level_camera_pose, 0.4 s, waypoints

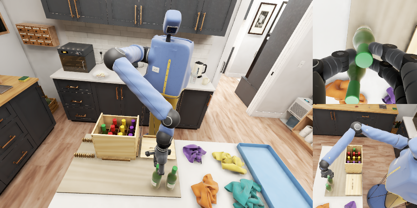R 85 778 444, 0 100 0, -13 0 99, 17, tips 0 -25 176, 15 15 178, -15 14 178. Base. Camera 1016, 5 59 80, 100 -9 0
R521694361500600500487500599017t500500500i500500500m500500500 B500500500

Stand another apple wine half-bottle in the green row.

R521673361500600500497500600001t500529487i500478489m500476489
